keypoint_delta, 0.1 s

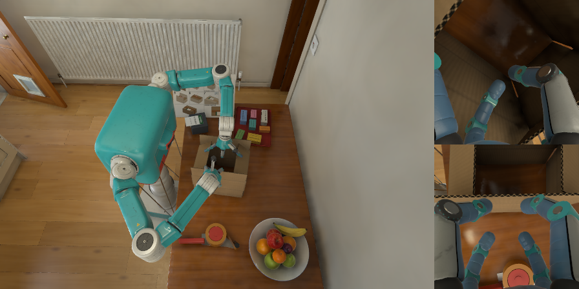R -4 1049 531, 10 80 59, 61 41 -67, 45, tips 0 -29 123, 29 0 123, 0 29 124, -28 0 123. L 43 1129 692, -5 98 -19, -17 -19 -97, 10, tips 0 12 122, 95 0 109, 0 -11 121, -93 0 112. Base. Camera 2129, 1 83 56, 100 -1 0

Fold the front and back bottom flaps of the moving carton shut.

R514535481505492505500492513t500500500i500500500m500500500r499500501 L500532502501502506497498487t500481487i496500503m500527479r501500500 B500500500
